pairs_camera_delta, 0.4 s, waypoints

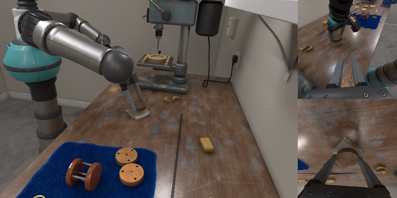R -48 24 869, 35 89 28, 39 -41 82, 69. L -178 -104 977, 27 89 -36, -92 13 -37, 22. Camera 466, 4 -89 -46

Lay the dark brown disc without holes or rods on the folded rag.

R: position x=+4 y=+9 z=+2 grip=-5 | L: position x=+0 y=+0 z=+0 rotation rx=+0.5 ry=-0.1 rz=+0.2
